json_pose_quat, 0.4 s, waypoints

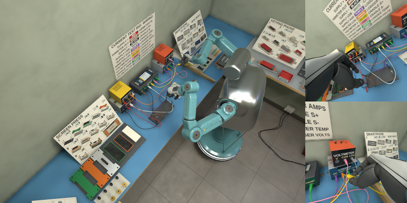R 562 -112 173, 49 28 -83, 49 -87 0, 1, tips 16 35 125, 16 56 126, 7 45 63. L 469 309 305, 1 -3 -100, -100 -7 0, 11, tips 15 -28 125, 15 -66 125, 6 -43 74. Base. Camera 248 1055 1474, 24 -48 -85, -90 -44 -1
{"right": {"position": [0.562, -0.112, 0.173], "rotation": [0.077, -0.924, -0.241, -0.285], "gripper": 0.001, "thumb": [0.016, 0.035, 0.125], "index": [0.016, 0.056, 0.126], "middle": [0.007, 0.045, 0.063]}, "left": {"position": [0.469, 0.309, 0.305], "rotation": [0.009, 0.731, -0.682, 0.013], "gripper": 0.011, "thumb": [0.015, -0.028, 0.125], "index": [0.015, -0.066, 0.125], "middle": [0.006, -0.043, 0.074]}, "base": [0.000, 0.000, 0.000]}

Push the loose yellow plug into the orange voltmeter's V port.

{"right": {"position": [0.596, -0.109, 0.166], "rotation": [0.018, -0.948, -0.047, -0.313], "gripper": 0.000, "thumb": [0.017, 0.052, 0.119], "index": [0.019, 0.040, 0.119]}, "left": {"thumb": [0.014, -0.028, 0.124], "index": [0.015, -0.065, 0.125]}}
